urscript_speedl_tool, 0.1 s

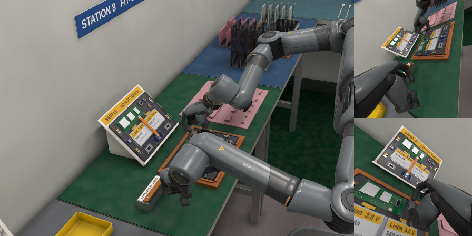R 22 816 1201, 0 100 1, -82 -1 57, 9, tips 17 28 108, 25 62 109, 6 45 63, -14 43 56. L -31 793 851, 0 100 1, 42 0 -91, 9, tips 17 -28 107, 26 -64 109, 6 -44 74, -13 -40 66. Base. Camera 869, -3 53 85, 100 5 0

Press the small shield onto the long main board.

speedl(in_tool([0.045, 0.003, 0.081, 0.00, 0.00, 0.00]), a=5) # right
rq_move(255) # right
set_thumb([0.000, 0.000, 0.000]) # right
set_index([0.000, 0.000, 0.000]) # right
set_middle([0.000, 0.000, 0.000]) # right
set_ring([0.000, 0.000, 0.000]) # right
speedl(in_tool([0.000, 0.000, 0.000, 0.00, 0.00, 0.00]), a=5) # left
rq_move(229) # left
set_thumb([0.000, 0.000, 0.000]) # left
set_index([0.000, 0.000, 0.000]) # left
set_middle([0.000, 0.000, 0.000]) # left
set_ring([0.000, 0.000, 0.000]) # left
set_base([0.000, 0.000, 0.00])
